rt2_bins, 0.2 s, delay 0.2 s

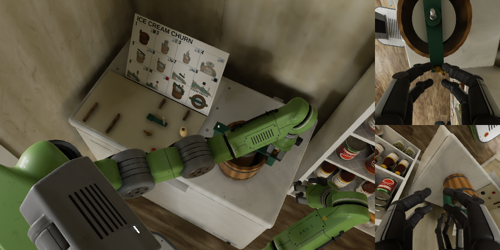R 573 -244 277, 27 36 -89, -80 60 0, 22, tips 18 -19 147, 18 19 147, -18 19 147, -18 -19 147. L 629 -99 256, 0 0 -100, 99 13 0, 16, tips 18 16 146, 18 -16 147, -18 -16 146, -18 16 147. Base. Camera 97 -167 1370, 32 29 -90, 66 -75 0

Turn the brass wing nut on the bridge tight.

0 128 128 128 128 128 128 211 128 128 128 128 128 128 128 128 128 128 128 128 128 129 124 128 128 211 224 128 128 128 128 128 128 128 128 128 128 128 128 128 128 128
